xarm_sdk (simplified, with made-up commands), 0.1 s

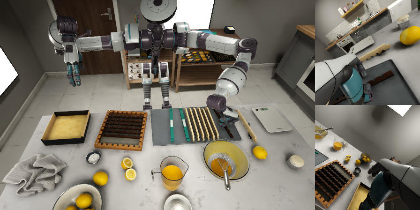R 572 -475 363, 0 -1 -100, 100 0 0, 119, tips 21 -14 152, 30 130 154, 6 130 155. L 727 390 17, -1 2 -100, 18 -98 -3, 11, tips 24 -36 134, 26 -80 135, 9 -54 93. Base. Camera 1414 -140 913, -71 8 -70, 10 99 0
right.set_servo_cartesian([572.4, -475.4, 363.5, 179.7, 0.4, 90.0])
right.set_gripper_position(850)
right.move_thumb(21.3, -13.6, 151.9)
right.move_index(29.9, 129.6, 153.6)
right.move_middle(5.7, 130.3, 154.5)
left.set_servo_cartesian([726.9, 390.2, 17.0, -178.6, 0.1, 10.4])
left.set_gripper_position(78)
left.move_thumb(24.3, -35.9, 133.8)
left.move_index(26.0, -80.4, 135.1)
left.move_middle(8.8, -54.0, 92.8)
base.move(0.0, 0.0, 0.0)

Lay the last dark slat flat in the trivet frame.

right.set_servo_cartesian([572.7, -475.3, 363.6, 179.7, 0.4, 90.0])
right.move_thumb(21.2, -13.5, 151.9)
right.move_index(30.0, 129.5, 153.6)
right.move_middle(5.7, 130.2, 154.5)
left.set_servo_cartesian([728.6, 388.7, 17.0, -178.6, 0.1, 10.4])
left.set_gripper_position(79)
left.move_thumb(24.2, -36.2, 133.7)
left.move_index(26.0, -80.5, 135.2)
left.move_middle(8.7, -53.8, 92.9)
base.move(0.1, 0.2, 0.0)
